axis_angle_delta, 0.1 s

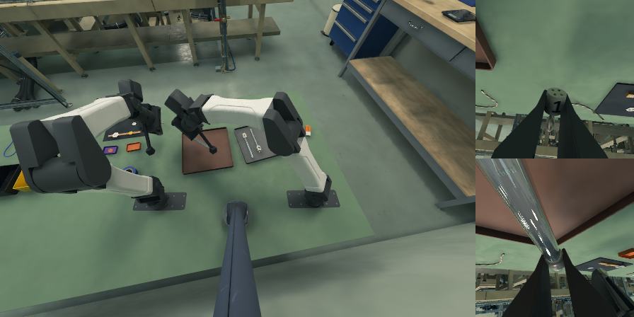R 322 192 64, 36 49 -80, -83 56 -3, 17. L 347 341 64, 49 3 -87, -2 100 2, 18. Camera -95 -1 627, 48 -1 -88, -2 -100 0

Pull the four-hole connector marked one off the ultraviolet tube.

right position: -0.1 -0.6 -2.7; rotation: -0.43 0.90 0.11 2.5; gripper: 0.7
left position: -0.5 0.1 -2.7; rotation: -0.04 1.00 0.04 3.6; gripper: 0.8
